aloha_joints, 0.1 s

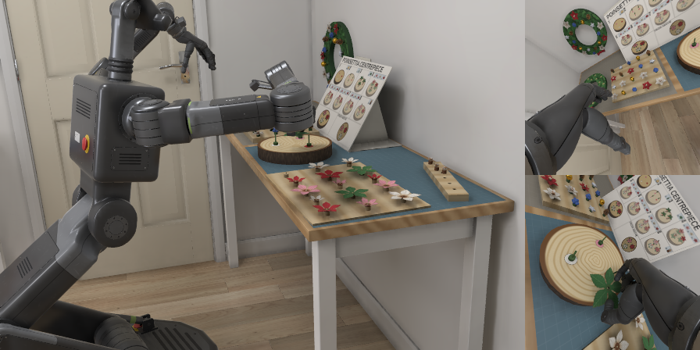R joints 106 38 -86 103 69 -69 41, 572 -90 87, 2 -5 -100, 89 45 -1, 26, tips 16 19 107, 16 75 108, 6 45 66, -10 41 59, -21 41 54. L joints 117 73 -62 102 85 -98 28, 477 395 264, 0 0 -100, -100 0 0, 96, tips 15 12 123, 21 -106 124, 4 -106 125, -13 -107 122, -28 -104 102. Torso joints 158. Base. Camera -377 -1479 501, 48 82 -30, 85 -52 -5
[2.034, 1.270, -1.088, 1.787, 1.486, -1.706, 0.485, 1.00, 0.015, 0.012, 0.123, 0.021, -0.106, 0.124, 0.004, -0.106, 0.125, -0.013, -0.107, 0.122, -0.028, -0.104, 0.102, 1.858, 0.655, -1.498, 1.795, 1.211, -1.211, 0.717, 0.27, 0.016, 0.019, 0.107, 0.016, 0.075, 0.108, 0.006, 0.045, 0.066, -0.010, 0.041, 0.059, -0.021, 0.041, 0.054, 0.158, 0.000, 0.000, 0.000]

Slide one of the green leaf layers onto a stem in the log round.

[2.040, 1.269, -1.085, 1.785, 1.487, -1.711, 0.485, 1.00, 0.015, 0.012, 0.123, 0.021, -0.106, 0.124, 0.004, -0.106, 0.125, -0.013, -0.107, 0.122, -0.028, -0.104, 0.102, 1.878, 0.475, -1.502, 1.560, 1.241, -1.190, 0.600, 0.11, 0.017, 0.022, 0.106, 0.017, 0.071, 0.107, 0.006, 0.044, 0.067, -0.010, 0.041, 0.059, -0.021, 0.041, 0.054, 0.157, 0.000, 0.000, 0.000]
